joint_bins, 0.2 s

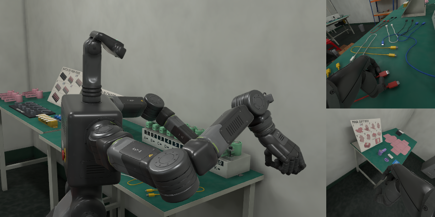R joints 107 76 -80 105 -108 92 -100, 471 -433 323, 15 26 -96, 65 -76 -10, 14, tips 17 27 106, 17 67 108, 6 44 75, -10 40 66, -22 39 60. L joints 85 29 -117 78 -92 102 35, 436 304 -4, 17 37 -91, 91 -42 0, 4, tips 18 -32 106, 18 -59 108, 6 -43 67, -10 -40 59, -21 -40 54. Torso joints 293. Base. Camera -175 -1370 776, 29 92 -25, 95 -30 1

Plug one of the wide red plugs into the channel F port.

128 128 128 128 128 128 128 37 128 128 128 128 128 128 128 128 128 128 128 128 128 128 128 128 128 128 128 128 128 128 0 128 128 128 128 128 128 128 128 127 128 128 127 128 128 127 128 128 128 128
